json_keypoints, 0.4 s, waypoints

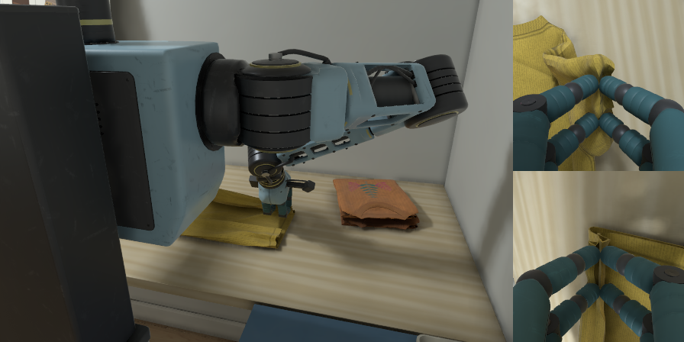R 434 -156 43, 61 0 -79, -79 -1 -61, 0, tips 19 -6 132, 19 9 131, -19 8 131, -19 -6 132. L 468 130 102, 34 46 -82, 94 -15 31, 0, tips 18 8 131, 19 -8 131, -19 -7 131, -19 8 131. Base. Camera -358 -349 465, 88 28 -38, 30 -95 -2
{"right": {"points": [360.4, -155.9, 138.1, 441.6, -155.4, 49.2, 425.8, -155.6, 37.0], "thumb": [18.6, -6.1, 131.7], "index": [18.6, 9.2, 130.8], "middle": [-18.6, 8.4, 131.4], "ring": [-18.6, -6.3, 132.3]}, "left": {"points": [426.5, 74.2, 199.9, 477.2, 128.1, 104.9, 458.4, 131.1, 98.7], "thumb": [17.7, 7.8, 131.1], "index": [18.6, -7.7, 131.2], "middle": [-18.6, -6.7, 130.8], "ring": [-18.6, 8.0, 131.1]}, "base": [0.0, 0.0, 0.000]}

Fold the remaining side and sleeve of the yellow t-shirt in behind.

{"right": {"points": [360.3, -155.8, 138.1, 441.6, -155.3, 49.3, 425.7, -155.5, 37.1], "thumb": [18.6, 25.1, 109.7], "index": [18.6, -32.9, 96.4], "middle": [-18.6, -32.1, 96.8], "ring": [-18.6, 36.6, 94.4]}, "left": {"points": [396.1, 70.3, 179.4, 446.5, 130.8, 88.3, 428.3, 130.5, 80.2], "thumb": [18.4, -22.8, 110.4], "index": [18.6, 33.0, 97.5], "middle": [-18.6, 32.5, 97.3], "ring": [-18.6, -32.3, 97.5]}}
